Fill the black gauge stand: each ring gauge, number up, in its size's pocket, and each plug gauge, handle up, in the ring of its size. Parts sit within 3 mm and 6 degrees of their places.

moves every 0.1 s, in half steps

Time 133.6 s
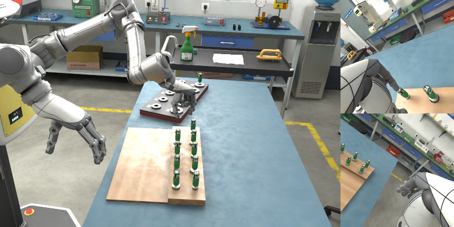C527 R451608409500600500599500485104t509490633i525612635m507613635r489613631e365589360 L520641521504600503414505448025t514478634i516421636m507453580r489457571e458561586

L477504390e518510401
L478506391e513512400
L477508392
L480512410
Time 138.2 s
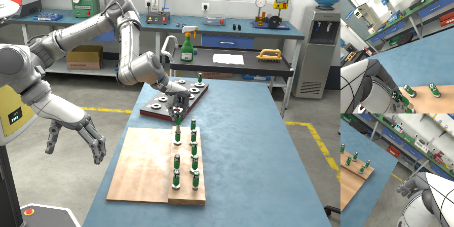C527 R451608409500600500599500485104t509490633i525612635m507613635r489613631e365589360 L515632507505600502415505448005t516466634i517438635m507451568r488453560e458558573

L505470614501498502500t501481494e478480591
L502482616501496502500t501481494e474486589
L502488616t501481494e474496589
L503492618t501481494e473504590
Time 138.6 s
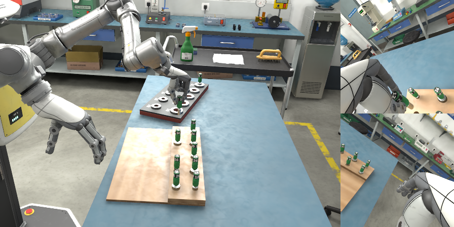C527 R451608409500600500599500485104t509490633i525612635m507613635r489613631e365589360 L516628530504600503416505446005t516466634i517438635m507451568r488453560e452555593

L504496619500498500500t501481494e469506588
L502500619500496500500t501481494e466510585
L502500619t501481494e464512582
L503498618t501481494e460514580
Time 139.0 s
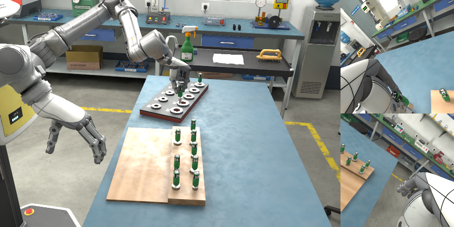C527 R451608409500600500599500485104t509490633i525612635m507613635r489613631e365589360 L517628555504600502417505445005t516466634i517438635m507451568r488453560e445556612

L503498618503498500500t501481494e456516575
L503498618t501481494e456518571
L503498618500496500500t501481494e453520568
L503498618t501481494e452520563
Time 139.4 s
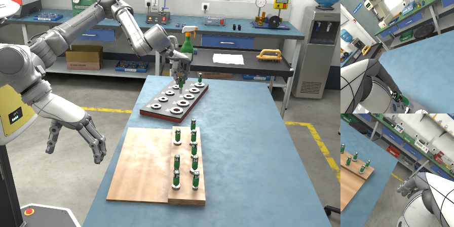C527 R451608409500600500599500485104t509490633i525612635m507613635r489613631e365589360 L518628579504600503418505444005t516466634i517438635m507451568r488453560e435559628

L502500616t501481494e452520556
L502502616502498499500t501481494e454520552
L502502616t501481494e455520546
L503502618500496500500t501481494e458520541
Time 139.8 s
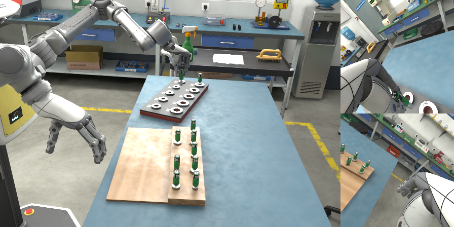C527 R451608409500600500599500485104t509490633i525612635m507613635r489613631e365589360 L520628603504600503418505443005t516466634i517438635m507451568r488453560e424564640

L503504618t501481494e462522536
L502506616t501481494e464520532
L502508613502498499500t501481494e468518527
L504510615t501481494e472518523
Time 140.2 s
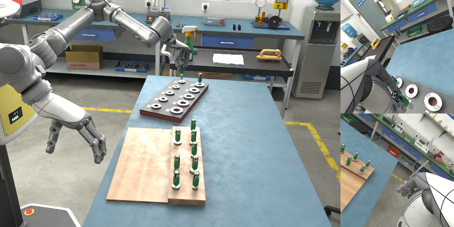C527 R451608410500600500599500485104t509490633i525612635m507613635r489613631e365589360 L521630627503600503419504441005t516466634i517438635m507451568r488453560e416568647

L502514616502498499500t501481494e474516519
L502518613500496497500t501481494
L503524610t501481494
L501536604t501481494
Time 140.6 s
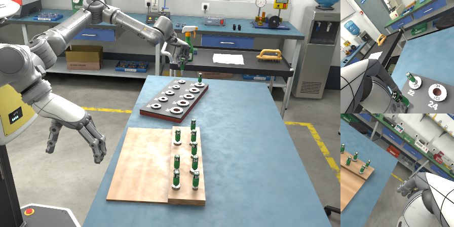C527 R451608410500600500599500485104t509490633i525612635m507613635r489613631e365589360 L522634651504600503420505440005t516466634i517438635m507451568r488453560e412571651

L501544594502498499500t500481494i503519492
L501548564t500481494
L500544533t500481494
L500526510t500481494
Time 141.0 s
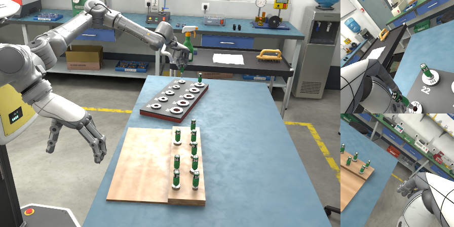C527 R451608410500600500599500485104t509490633i525612635m507613635r489613631e365589360 L523643666504600503421505439005t516467634i517439635m507451568r488453560e412575652

Lt500481494
L498498497t500481494
Lt500481494
Lt500480494
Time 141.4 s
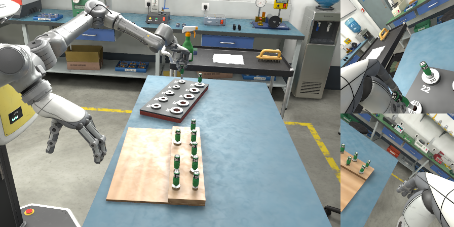C527 R451608410500600500599500485104t509490633i525612635m507613635r489613631e365589360 L523645666504600504421506439005t516467634i517439635m507451568r488453560e412576652

L500500497498500501500t500480494
L502506496498500504500t500480494e517494490
L502508496496500505500t500481493
L502506499t500481493
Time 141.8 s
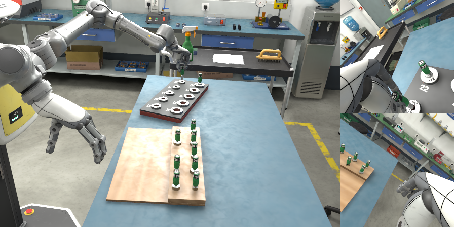C527 R451608410500600500599500485104t509490633i525612635m507613635r489613631e365589360 L523647666502600502421503439005t516467634i517439635m507451568r488453560e414575651

L499508498498500501500t500481493
L497508500t500481494
L497510500t500481494
L497510500t500481494
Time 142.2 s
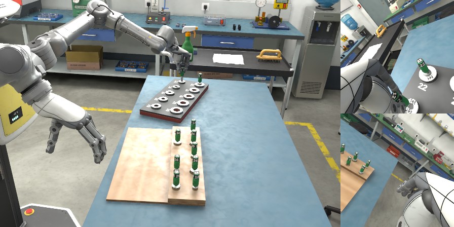C527 R451608410500600500599500485104t509490633i525612635m507613635r489613631e365589360 L523649666501600501421502439005t516467634i517439635m507451568r488453560e415575651

L499510498t500481494
L497510500t500481494
L497510500t500480494
L497510500t500480494
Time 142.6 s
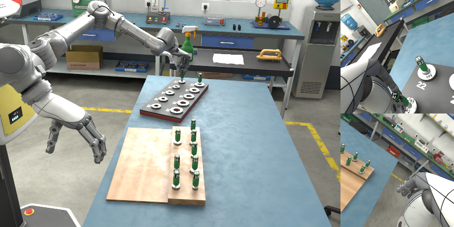C527 R451608410500600500599500485104t509490633i525612635m507613635r489613631e365589360 L523651666501600501421502439005t516467634i517439635m507451568r488453560e416576651

L498512501t500480494
L498512501t500481494
L497508500t500481494
Lt500481494
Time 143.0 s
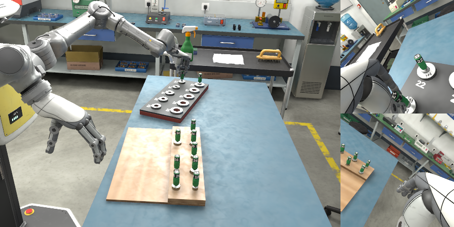C527 R451608410500600500599500485104t509490633i525612635m507613635r489613631e365589360 L523653666501600501421502439005t516467634i517439635m507451568r488453560e416577651

Lt500481494
Lt500481494
Lt500482494i503518493
Lt500491498i502509497
Lt500501500i499500500
L498502501i500499500
hold
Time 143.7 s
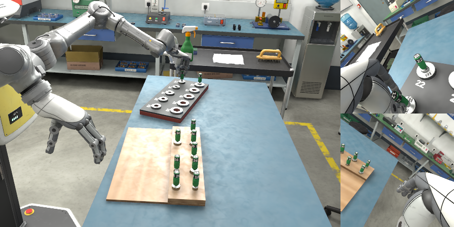C527 R451608410500600500599500485104t509490633i525612635m507613635r489613631e365589360 L523654666501600501421502439008t515468634i517437636m507451568r488453560e416577651

L499488498t500501500i500499500
L499472498
L497460500t499505500i499494500m500500501r500501501
L497456500t499508500i499489500m500502504r500502505
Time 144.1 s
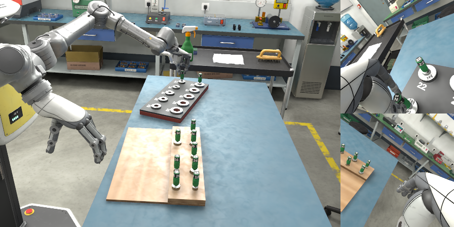C527 R451608410500600500599500485104t509490633i525612635m507613635r489613631e365589360 L524650666501600501421502439011t515470634i517435636m507451568r488453560e415576651

L500456483500504500500t498510500i499486500m500501504r501503507
L502460456500506500500t499506500m499501507r501502507
L502468426500510500500r500501506e504484492
L504478402500514500500t500499500m500500506r500500504e509482488
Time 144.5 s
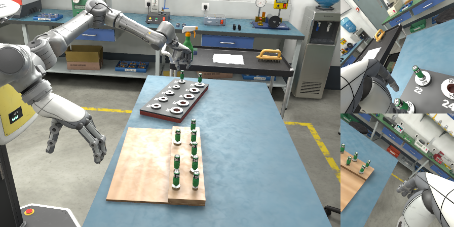C527 R451608410500600500599500485104t509490633i525612635m507613635r489613631e365589360 L524643660502600501419502441025t514479634i516422636m507453575r489456568e414573651

L505484386500518500500m500500502r500500502
L505490384500518500500m500500502
L505494384500518500500m500500502
L504498385500518500500
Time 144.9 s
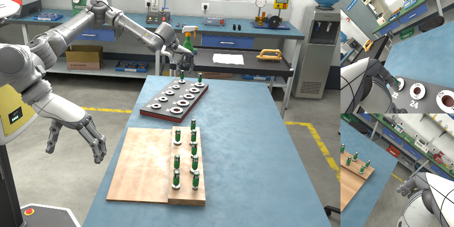C527 R451608410500600500599500485104t509490633i525612635m507613635r489613631e365589360 L525640637502600502413503452025t514478634i516421636m507453578r489456571e417571648

L505498384499520498500e534488475
L505498386499520498500e537488472
L505496384499518498500e542488469
L505498384500518500500e544488465
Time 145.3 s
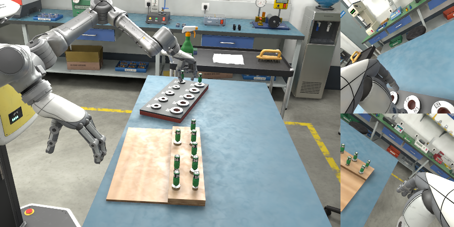C527 R451608410500600500599500485104t509490633i525612635m507613635r489613631e365589360 L527640610503600502406504465025t514478634i516421636m507453580r489456571e424569643

L504500385500518500500e546490461
L505500386499518498500e547494460
L506500385499518498500e549494456
L505500386499520498500e550494450
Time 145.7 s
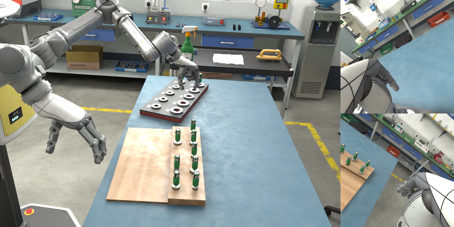C527 R451608409500600500599500485104t509490633i525612635m507613635r489613631e365589360 L528640586504600501403504478025t514478634i516421636m507453580r489456571e433567635

L504502385498520501500e550496447
L504502385500518500500e551498444
L506502385499518498500e552498439
L505504386499518498500e549500436
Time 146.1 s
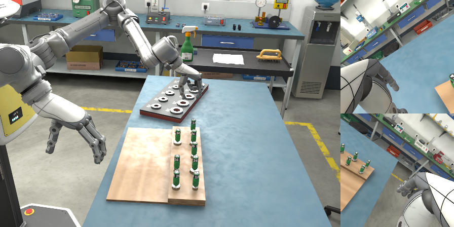C527 R451608409500600500599500485104t509490633i525612635m507613635r489613631e365589360 L529641561504600501400504491025t514478634i516421636m507453580r489456571e443566623

L506506388499518498500e548504434
L504508389499518498500e547508432
L503510408499514498500e540510440
L502516433499508498500e530512453
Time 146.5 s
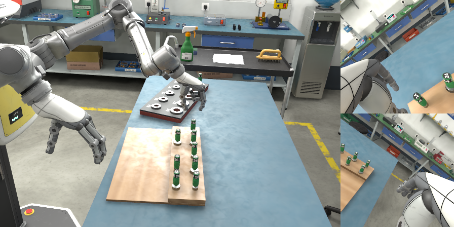C527 R451608409500600500599500485104t509490633i525612635m507613635r489613631e365589360 L530643539505600501400505503025t514478634i516421636m507453580r489456571e452566610

L500514463499504498500
L498506487
L498498501
hold
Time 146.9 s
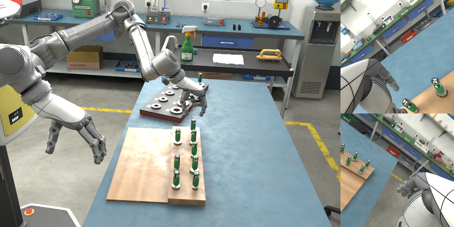C527 R451608409500600500599500485104t509490633i525612635m507613635r489613631e365589360 L530645534505600500400505505025t514478634i516421636m507453580r489456571e454568607

Li500501500
L500506503t500496500i500504500
L500520503t501495500i500506500
L500532503t501495500i500506500
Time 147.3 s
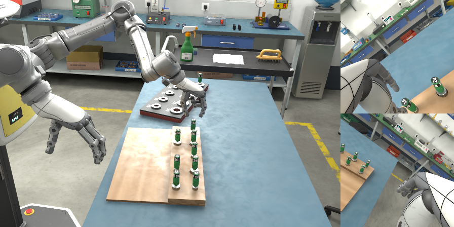C527 R451608409500600500599500485104t509490633i525612635m507613635r489613631e365589360 L531647534505600500400505505020t514475634i516424636m507453580r489456571e454569607

L500536503t501496500i500506500
L498534501t500496500i500506500
L498528501t500496500i500506500
L497524502t501496500i501506500
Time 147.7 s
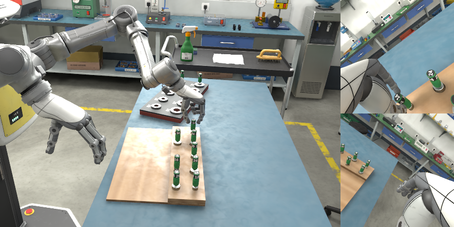C527 R451608409500600500599500485104t509490633i525612635m507613635r489613631e365589360 L531654534505600500400505505011t515470634i516431636m507453580r489456571e456573606

L497516502t501496500i501506500
L497510502t501496500i501506500
Lt501496500
Lt500496499i500506498
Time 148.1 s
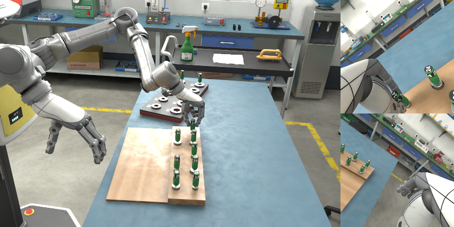C527 R451608409500600500599500485104t509490633i525612635m507613635r489613631e365589360 L531656534505600500400505505006t516467635i517436636m507453580r489456571e457575607

Lt501488496i502513495m500500497r500500498
Lt502481494i504520492r500500497
Lt502480493m500500496r500500497
Lt502480493i503520492m500500497r500500497
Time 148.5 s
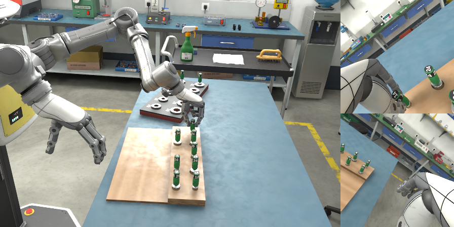C527 R451608409500600500599500485104t509490633i525612635m507613635r489613631e365589360 L531657534505600500400505505004t516466634i520438636m507453577r489456568e457575607

L498498501t502480494m500500497r500500497
L498488501t502481494m500500497r500500497
L498474501t502481494m500500497r500499497e496482495
L497462510t502481494m500500497r500499497
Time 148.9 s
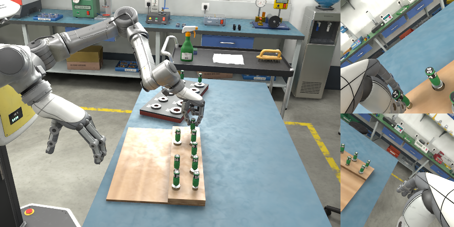C527 R451608409500600500599500485104t509490633i525612635m507613635r489613631e365589360 L531654534506600500400506505004t516465634i521438636m507453573r489456564e456574607

L496456521500498500500t503481494m500500497r500499497
L490458547500492500500
L486466578498488501500t503480493m500499497r500499498
L484476602498484501500e457484562
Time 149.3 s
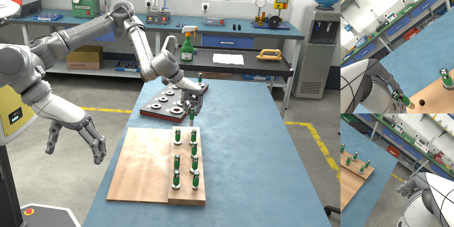C527 R451608409500600500599500485104t509490633i525612635m507613635r489613631e365589360 L530647540506600500400506501004t516465634i521438636m507453570r489455561e451569613

L482482613500482500500e454488562
L481486614501480502500e453494560
L481490614501482502500e452498559
L482492613500482500500
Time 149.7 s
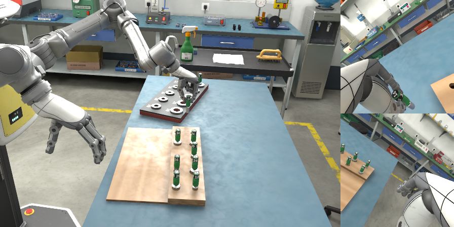C527 R451608409500600500599500485104t509490633i525612635m507613635r489613631e365589360 L527644563505600500401505488004t516465634i521438636m507452568r489454560e440567627

L482494613500480500500
L481496614501480502500
L481496614501482502500t505481493m500499500r500499500e451504544
L481496612502482499500t505481493e452502539
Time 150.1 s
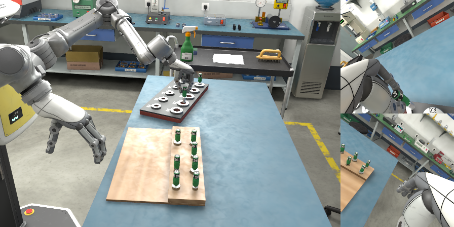C527 R451608410500600500599500485104t509490633i525612635m507613635r489613631e365589360 L523643587505600501403505475004t516465634i521438636m507452568r489454560e429569639

L481496612502480499500t506481494
L481498614500480500500t506481494
L481498614500482500500t506481494
L482498613501482502500t506480494
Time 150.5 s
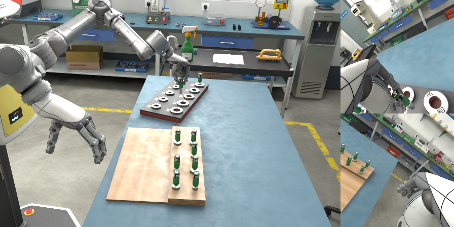C527 R451608409500600500599500485104t509490633i525612635m507613635r489613631e365589360 L520643611505600501408505462004t516465634i521438636m507451568r489453560e418571648

L481500612501480502500t507480493
L482502609502480499500t507480493e464506519
L482504609502482499500t507480493
L484504592502486499500t507481493i500521491
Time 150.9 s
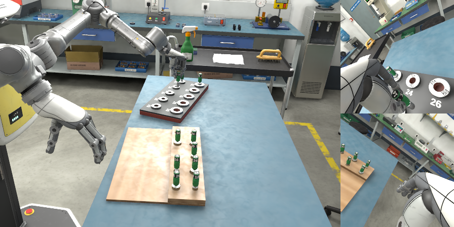C527 R451608410500600500599500485104t509490633i525612635m507613635r489613631e365589360 L516644637505600502414505449004t516465634i521437636m507451568r489453560e409573653

L488510567t508481493
L493508538500496500500t508481494i501520492
L496502515t508480494i503519493
Lt508480494
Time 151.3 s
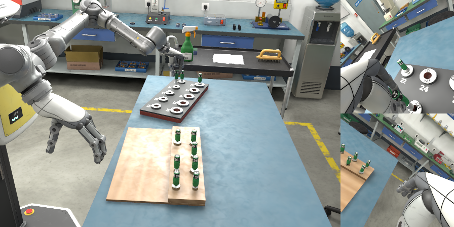C527 R451608410500600500599500485104t509490633i525612635m507613635r489613631e365589360 L515646647504600502416505445004t516465634i517437636m507451568r489453560e406574654

Lt508481494i503520492
Lt507482494
Lt508482494
Lt508481494
L498498497t508481494
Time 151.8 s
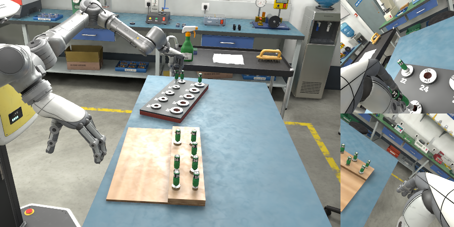C527 R451608410500600500599500485104t509490633i525612635m507613635r489613631e365589360 L515645647504600502416505445004t516464634i517437636m507451568r489453560e406574654

Lt508481494
Lt508481494
Lt507481494
Lt507481494
Lt507481494
L499500498t507481494
L499506498499500498500t507481494
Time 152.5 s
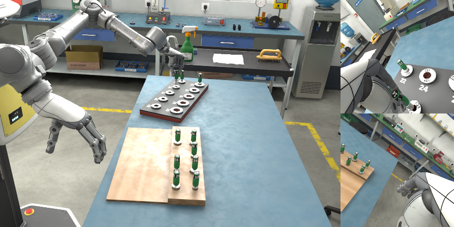C527 R451608410500600500599500485104t509490633i525612635m507613635r489613631e365589360 L515646646504600502416505445004t516465634i517437636m507451568r489453560e406574654

L498508501498500497500t507481494
L498508501t507481494
L497508500499500498500t507481494
L499510498t507481494
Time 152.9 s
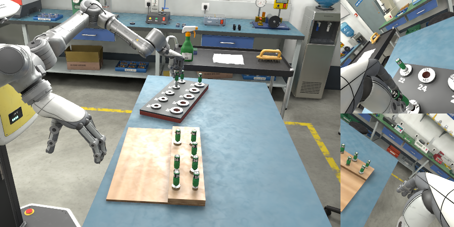C527 R451608410500600500599500485104t509490633i525612635m507613635r489613631e365589360 L515648646506600501417505445004t516465634i517437636m507451568r489453560e406575655

L497510500t507481494
L497508500t507481494
L497508500t507481494
L498510501t507481494
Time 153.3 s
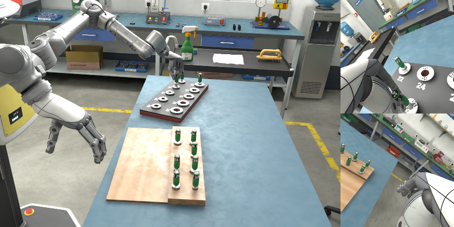C527 R451608410500600500599500485104t509490633i525612635m507613635r489613631e365589360 L515650646506600501417505445004t516465634i517437636m507451568r489453560e407576655

L498512501t507481494
L498512501t507481494
L498512501t507481494
L498512501t507481494
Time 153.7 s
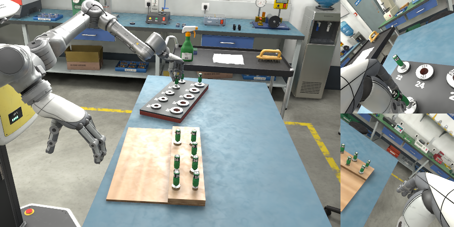C527 R451608410500600500599500485104t509490633i525612635m507613635r489613631e365589360 L515653646506600501417505445004t516465634i517437636m507451568r489453560e408576654

L497508500t507481494
Lt507481494
Lt506482494
Lt506482494
Lt506483494i503518493
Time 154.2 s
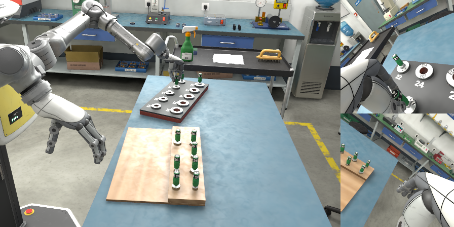C527 R451608409500600500599500485104t509490633i525612635m507613635r489613631e365589360 L515653646506600501417506445004t516465634i517437636m507451568r489453560e408576654

L498504501t502492498i501508497
L498502501t500501500i500499500
hold
Lt500501500
L497488500i500499500
L497470500t500501500i500498500
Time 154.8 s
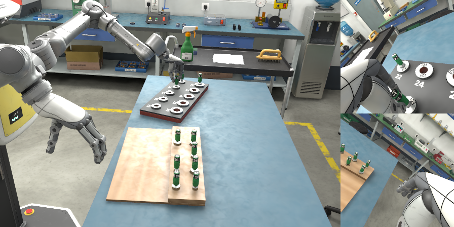C527 R451608410500600500599500485104t509490633i525612635m507613635r489613631e365589360 L515654646506600501417505445007t516467634i517435636m507451568r489453560e408576655

L499458498t499505500i499494500m500501502r500501502
L499454498500502500500t498509500i499491500m500499504r500502505
L502458479500504500500t498510500i499489500m500500505r500503507
L504464449500508500500t499508500i500491500m500503506r500502507e513484490
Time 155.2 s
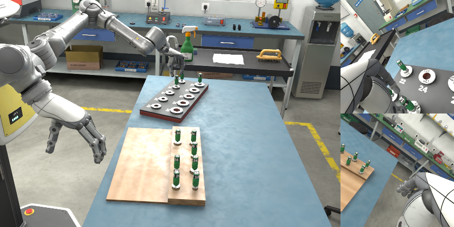C527 R451608410500600500599500485104t509490633i525612635m507613635r489613631e365589360 L515645645506600501416505446020t514475634i516426636m507451572r489456565e406575655

L509474418500512500500t499504500m500502506r500501505e525482484
L510480397500518500500t500501500m500499504r500500503e533484480
L512488386500520500500i500500499m500499504r500500502e540488477
L511490382500522500500t500499500e545486474
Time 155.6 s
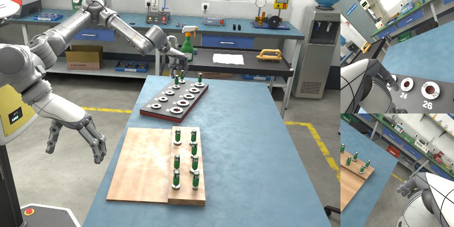C527 R451608410500600500599500485104t509490633i525612635m507613635r489613631e365589360 L517641628506600501411506455026t514479634i516420636m507452577r489457570e411572651

L511494382500522500500
L512494383500522500500
L512496383500522500500
L512496383500522500500e556486458
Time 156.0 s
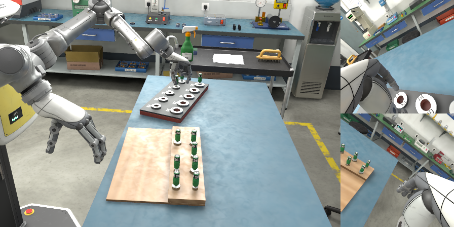C527 R451608410500600500599500485104t509490633i525612635m507613635r489613631e365589360 L520640601506600500404506471025t514478634i516421635m507453580r489457571e421569645

L511496384500522500500e557484452
L511496384500522500500e557486450
L512498383500522500500e559492446
L512498383500522500500e560496443
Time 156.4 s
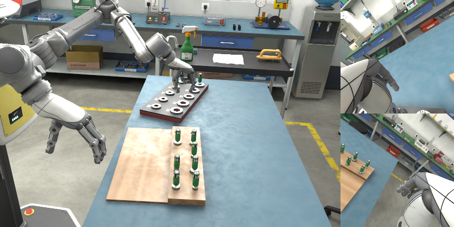C527 R451608409500600500599500485104t509490633i525612635m507613635r489613631e365589360 L522640579506600500401506484025t514478634i516421635m507453580r489457571e433566634

L511500384500522500500e557496440
L511498384499522498500e555494434
L512500386499522498500e554496429
L514500385500522500500
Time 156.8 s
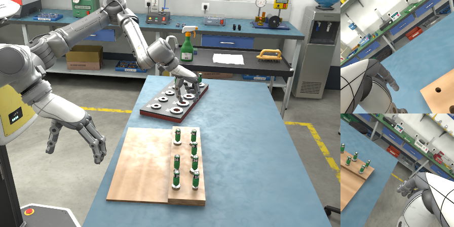C527 R451608409500600500599500485104t509490633i525612635m507613635r489613631e365589360 L525640552506600500400506502025t514478634i516421635m507453580r489457571e444565621

L512502386500522500500
L512504386500522500500
L512506389499522498500e544508419
L511510392499520498500e539508418
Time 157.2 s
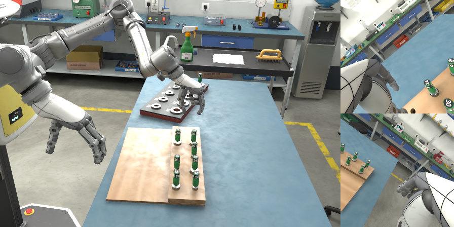C527 R451608409500600500599500485104t509490633i525612635m507613635r489613631e365589360 L528641527505600500402505518025t514478634i516421635m507453580r489457571e454566605

L509514408499516498500
L506518435499510498500
L502512466
L498504491497502500500
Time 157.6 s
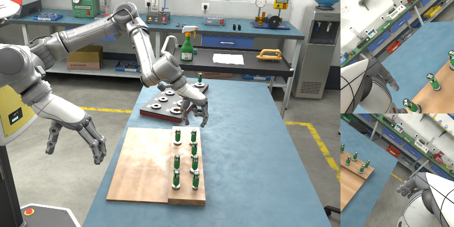C527 R451608409500600500599500485104t509490633i525612635m507613635r489613631e365589360 L530645512505600499404505526025t514478634i516421635m507453580r489457571e459568594

hold
hold
hold
hold
